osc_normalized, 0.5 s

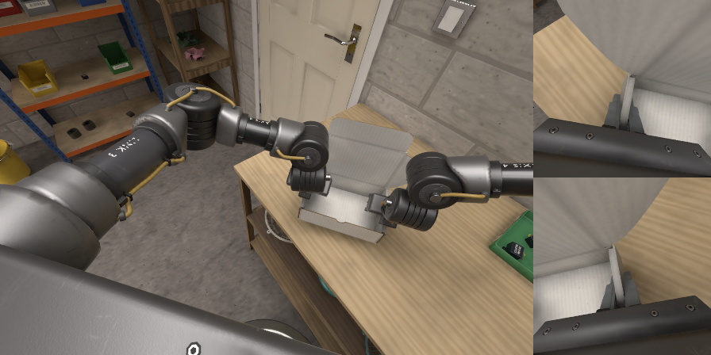R 543 -200 73, 53 -4 -84, -9 -100 0, 9. L 569 9 71, 52 -5 -85, -9 -100 0, 9. Base. Head 15 52. Camera 122 21 666, 59 16 -79, 27 -96 0

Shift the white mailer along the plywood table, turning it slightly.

[-0.005, -0.012, -0.001, 0.000, 0.000, 0.000, 0.86, -0.002, -0.010, 0.002, 0.000, 0.000, 0.000, 1.00, 0.009, 0.000, 0.075, 0.000, 0.000]
